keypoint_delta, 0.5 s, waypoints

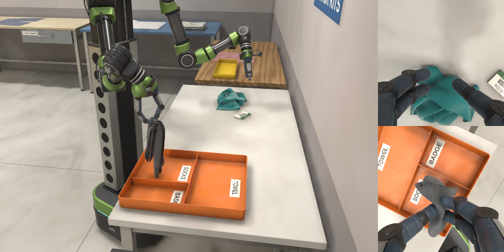R -131 506 1116, 14 98 -12, -93 9 -37, 1, tips 0 -11 144, 12 7 146, -12 7 146. L 338 602 1925, 17 99 -1, -7 0 -100, 29, tips 0 24 146, 12 -23 147, -12 -22 147. Base. Camera 762, 0 43 90, 100 0 0

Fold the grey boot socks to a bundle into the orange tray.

R500500500496500498504499502t500520490i500486493m500485493 L500500500500500496500500505t500500500i500500500m500500500
